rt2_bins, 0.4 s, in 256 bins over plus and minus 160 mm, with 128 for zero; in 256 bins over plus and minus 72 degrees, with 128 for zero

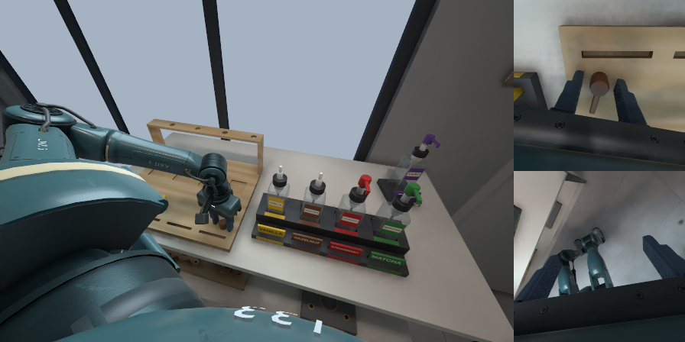R 339 -351 1151, 0 0 -100, -34 -94 0, 110. L 300 353 834, 0 0 -100, -19 98 0, 42. Base. Head 39 40. Camera 95 54 1336, 59 48 -65, 64 -77 0

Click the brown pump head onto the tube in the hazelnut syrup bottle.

0 128 128 128 128 128 128 0 128 128 128 128 128 128 255 128 128 128 128 128
